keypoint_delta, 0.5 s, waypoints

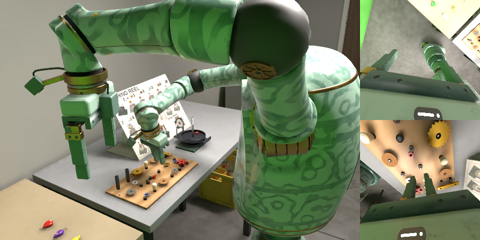R -102 603 1078, 16 98 16, -72 1 70, 22. L -158 270 510, 0 100 0, 17 0 99, 110. Base. Camera 670, -1 38 92, 100 4 0

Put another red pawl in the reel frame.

R479520462502499503503498504 L500500500501500500501500500
